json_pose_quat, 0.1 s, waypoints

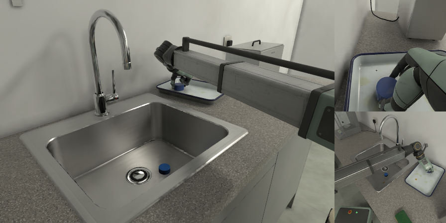R 424 -847 935, 17 -39 -91, -91 -40 0, 28, tips 15 16 125, 15 74 126, 6 45 63, -10 43 56. Camera 473 179 1274, 1 -91 -42, -100 -1 -1
{"arm": {"position": [0.424, -0.847, 0.935], "rotation": [0.120, 0.818, -0.533, 0.180], "gripper": 0.028, "thumb": [0.015, 0.016, 0.125], "index": [0.015, 0.074, 0.126], "middle": [0.006, 0.045, 0.063], "ring": [-0.010, 0.043, 0.056]}}

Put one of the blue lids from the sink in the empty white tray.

{"arm": {"position": [0.424, -0.846, 0.934], "rotation": [0.120, 0.817, -0.532, 0.186], "gripper": 0.031, "thumb": [0.015, 0.014, 0.125], "index": [0.015, 0.077, 0.126]}}
